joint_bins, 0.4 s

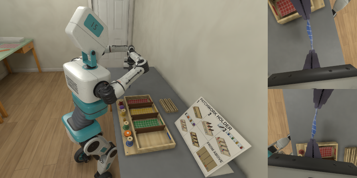R joints 110 0 -102 68 113 -87 18, 486 42 169, 0 0 -100, 73 -68 0, 2. L joints 104 19 -99 57 104 -93 -95, 588 153 169, -1 -1 -100, -73 68 0, 2. Torso joints 321. Base. Camera -324 -800 803, 61 59 -53, 72 -69 7

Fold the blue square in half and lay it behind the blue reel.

128 128 128 128 128 128 128 2 128 128 128 128 128 128 128 4 128 128 128 97
